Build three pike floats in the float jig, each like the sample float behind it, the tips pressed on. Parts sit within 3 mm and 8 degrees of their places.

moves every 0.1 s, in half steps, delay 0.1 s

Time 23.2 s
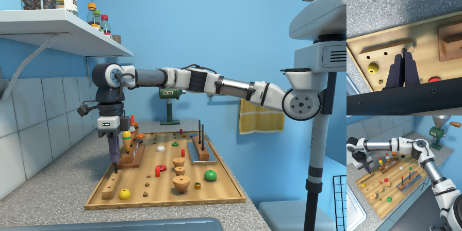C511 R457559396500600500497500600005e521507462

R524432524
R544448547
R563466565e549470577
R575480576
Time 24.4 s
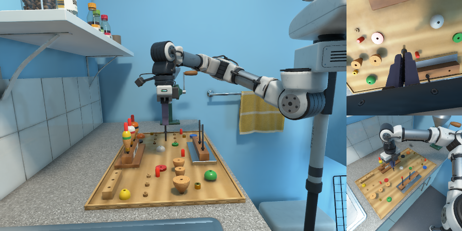C511 R494542433499600500497500600005e555498500

R581490581
R580490580e605510544
R576494578
R570500570
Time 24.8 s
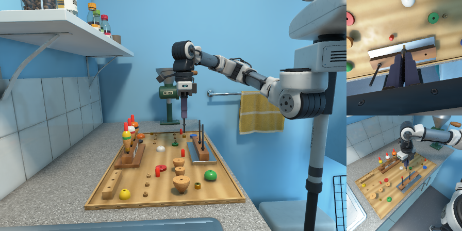C511 R510540450499600500497500600005e576500511

R549520548
R526534528e547506509
R510528510
R505512504
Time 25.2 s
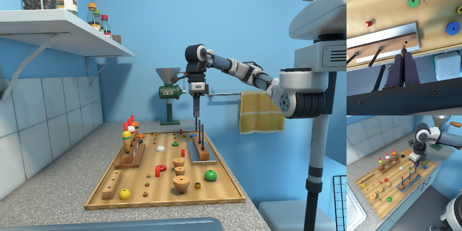C511 R521544461500600500497500600005e592504515

hold
hold
R497512500
R497526500
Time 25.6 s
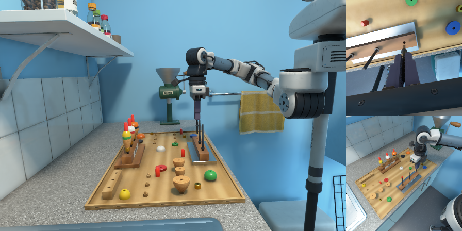C511 R521545461500600500497500600005e593504516

R499528502
R500522500
R500518500
R500516500
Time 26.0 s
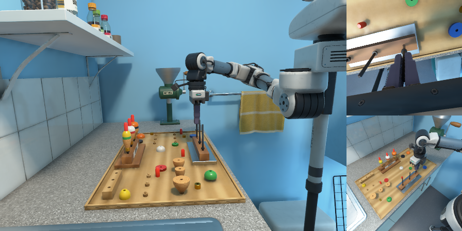C511 R521550461500600500497500600005e592507516

hold
hold
hold
R500508500
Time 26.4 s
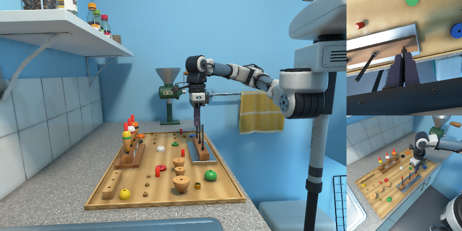C511 R521552461500600500497500600005e593507516

R500516500
R500522500
R500520500500500500517
hold
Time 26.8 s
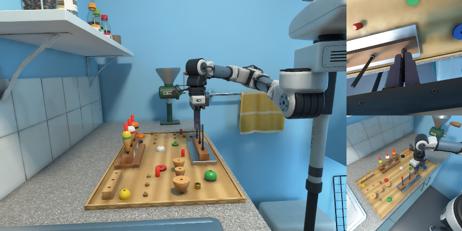C511 R521555461500600500497500600005e593509517

hold
R500500500
hold
hold
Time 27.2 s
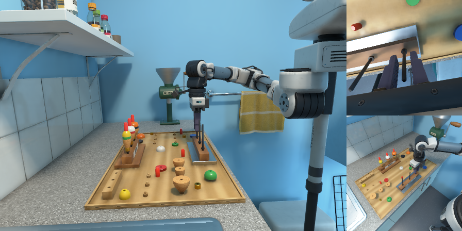C511 R521556461500600500497500600022e593509517

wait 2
R500470500
R498438499
R498410493
R492406484e484444482
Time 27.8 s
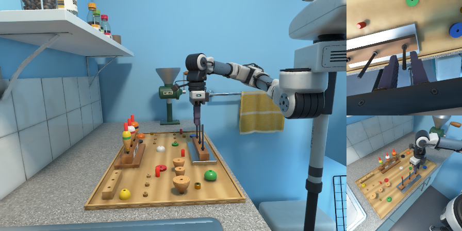C511 R521548461500600500497500600022e592507516

R484428459
R475462432500500500508
R471502411
R470528403
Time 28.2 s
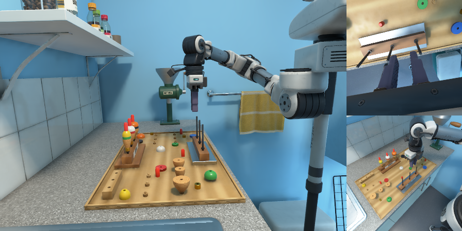C511 R517535451500600500497500600022e585497512

R474542401
R478544399e417484460
R483544398e410506460
R486542398e402526456
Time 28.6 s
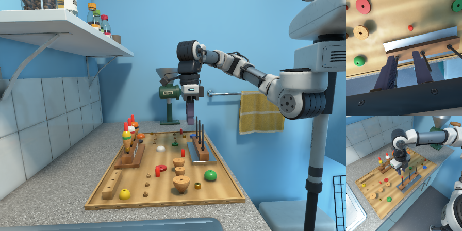C511 R512544430500600501497499600030e568493505

R491544399
R495544397
R500544396
R503542396
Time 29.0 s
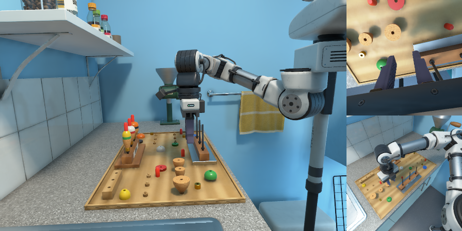C511 R510554406500600501497499600030e544496491

R508542399
R511542402
R513536416
R511526437
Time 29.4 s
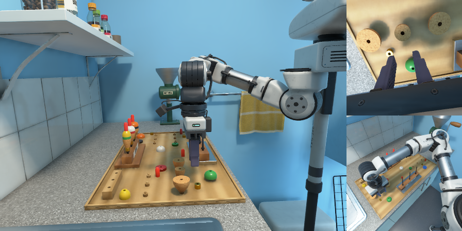C511 R512562388500600501497499600030e534497479

R506514467
hold
hold
hold
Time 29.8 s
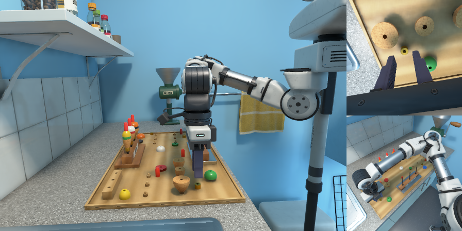C511 R513564382500600501497499600030e529497472

R500522500
R500544500498500499500
R502548501
R500536500
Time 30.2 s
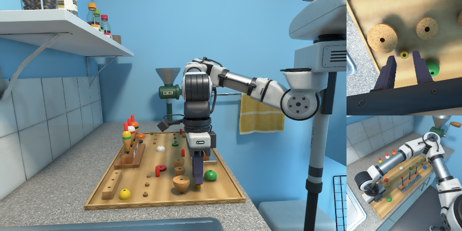C511 R513571382500600500497500600030e527501472

R500520500
hold
hold
R500500500500500500470
hold
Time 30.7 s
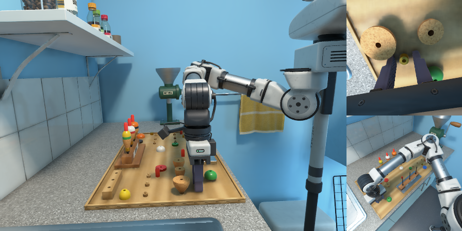C511 R513573382500600500497500600030e527502472

hold
hold
hold
hold
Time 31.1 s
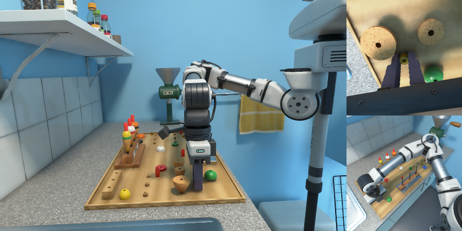C511 R513574382500600500497500600015e527502472

hold
hold
R500472503
R500442510
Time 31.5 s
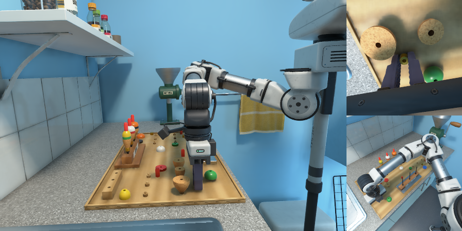C511 R513572382500600500497500600015e527501472

R503420525
R507414543e529492541
R511420564e538506558
R511434580
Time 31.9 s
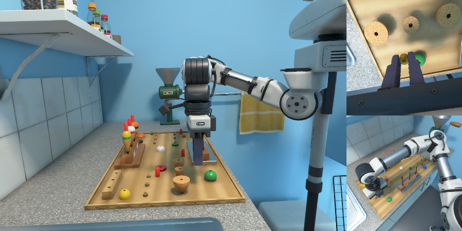C511 R514557388500600499497501600015e532498477

R515444588502500501500
R515446591
R516450594
R514452592e580490560
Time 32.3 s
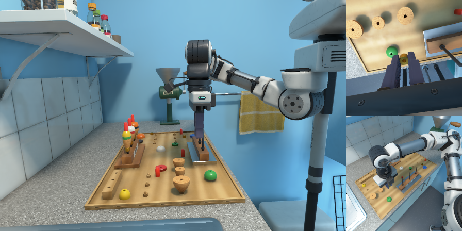C511 R517544409499600499497501600015e548498495

R513454587e577488550
R514462577e568494540
R511486554
R505510532
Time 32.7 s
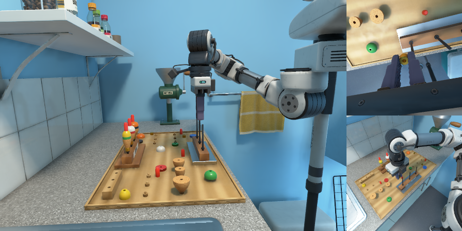C511 R520536423499600499497501600015e560497502

R500514513
R499508504
hold
hold
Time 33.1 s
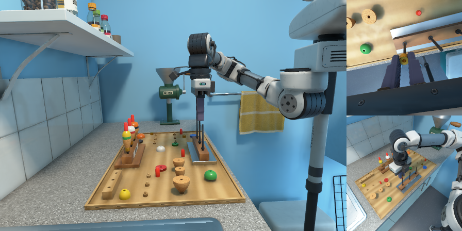C511 R520538426500600500497500600015e563499505

R508508499
R514516498
R511522499
R504524501
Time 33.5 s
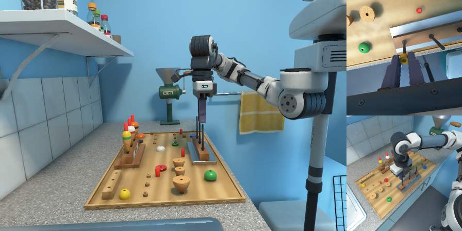C511 R522541426500600500497500600015e564500506

R500536500
R500552500
R500568500
R500572500
